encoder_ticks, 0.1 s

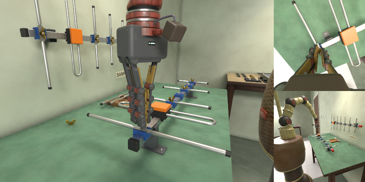R joints -37 28 33 76 0 42 68, 538 389 111, 0 0 -100, -51 -86 0, 9. Torso joints 266. Base. Camera 428 668 246, 39 -88 -26, -92 -40 0
1622,2367,2420,2917,2047,2531,2822,9,266,0,0,2048

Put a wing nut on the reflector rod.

1622,2367,2421,2919,2047,2529,2936,6,266,0,0,2048
